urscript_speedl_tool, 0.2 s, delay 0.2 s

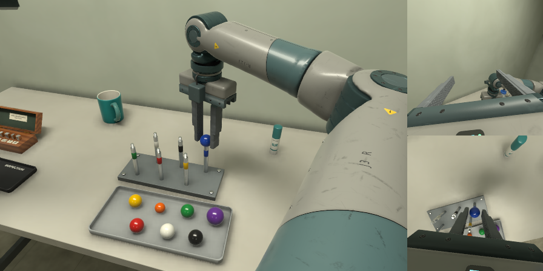R 10 404 568, 1 100 0, 77 -1 -64, 39. L -206 58 573, 80 10 59, 59 -29 -75, 128. Camera 529, 0 57 82, 100 -1 0

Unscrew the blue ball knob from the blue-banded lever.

speedl(in_tool([0.001, 0.000, 0.000, -0.01, -0.05, 2.09]), a=5) # right
rq_move(176) # right
speedl(in_tool([0.000, 0.000, 0.000, 0.00, 0.00, 0.00]), a=5) # left
rq_move(0) # left
